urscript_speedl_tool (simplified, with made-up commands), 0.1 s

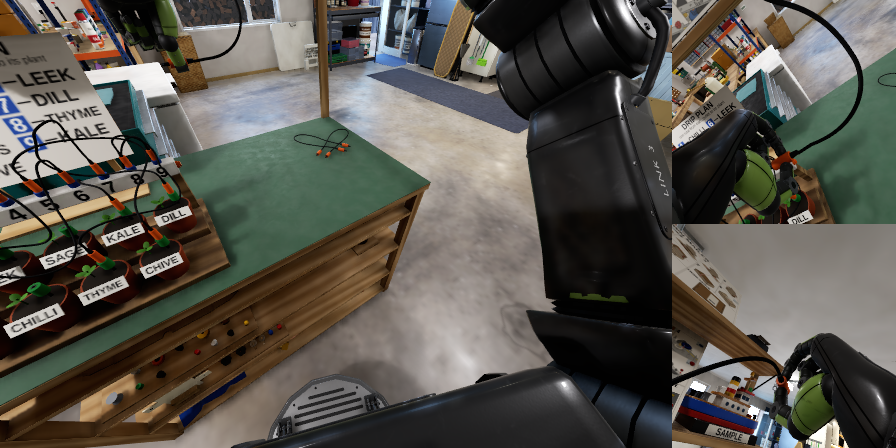R -52 -189 568, -23 12 97, 8 -99 14, 2, tips 19 33 107, 20 56 108, 6 44 63, -10 43 56, -22 42 51. L -259 106 440, -7 99 15, 57 16 -81, 2, tips 19 -34 107, 19 -57 107, 7 -45 63, -10 -43 56, -22 -42 51. Base. Camera 490, 0 74 67, 100 0 0

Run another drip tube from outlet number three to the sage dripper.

right: speedl(in_tool([0.114, 0.175, -0.022, -0.36, -0.05, -0.37]), a=5)
right: rq_move(255)
right: set_thumb([0.000, 0.000, 0.000])
right: set_index([0.000, 0.000, 0.000])
right: set_middle([0.000, 0.000, 0.000])
right: set_ring([0.000, 0.000, 0.000])
right: set_little([0.000, 0.000, 0.000])
left: speedl(in_tool([0.108, 0.108, 0.100, -0.54, -0.11, -0.10]), a=5)
left: rq_move(255)
left: set_thumb([0.000, 0.000, 0.000])
left: set_index([0.000, 0.000, 0.000])
left: set_middle([0.000, 0.000, 0.000])
left: set_ring([0.000, 0.000, 0.000])
left: set_little([0.000, 0.000, 0.000])
set_base([0.000, 0.000, 0.00])
